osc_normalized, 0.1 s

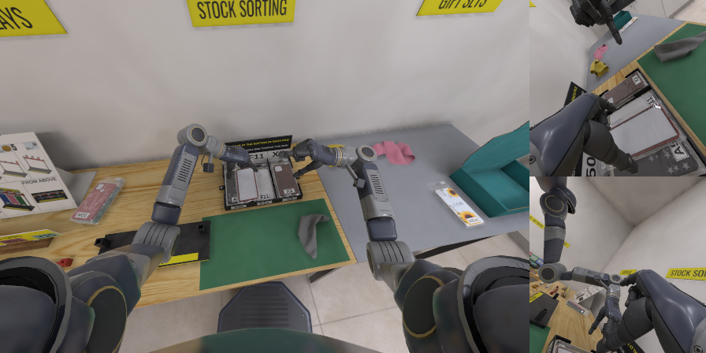R 477 -80 224, -5 87 -48, -3 48 88, 71, tips 15 -12 123, 15 105 124, 6 43 74, -10 40 66, -21 39 60. L 538 85 104, 2 -7 -100, -25 97 -7, 65, tips 15 7 124, 15 -101 125, 6 -44 74, -10 -40 66, -21 -39 60. Base. Head 0 53. Camera 108 0 655, 60 0 -80, 0 -100 0

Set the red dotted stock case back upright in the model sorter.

[-0.063, 0.008, 0.059, 0.152, 0.005, -0.014, -0.48, 0.000, 0.000, 0.000, 0.000, 0.000, 0.000, 0.000, 0.000, 0.000, 0.000, 0.000, 0.000, 0.000, 0.000, 0.000, 0.006, -0.010, -0.002, -0.004, 0.000, -0.028, -0.36, 0.000, 0.000, 0.000, 0.000, 0.000, 0.000, 0.000, 0.000, 0.000, 0.000, 0.000, 0.000, 0.000, 0.000, 0.000, 0.000, 0.000, 0.000, 0.000, 0.000]
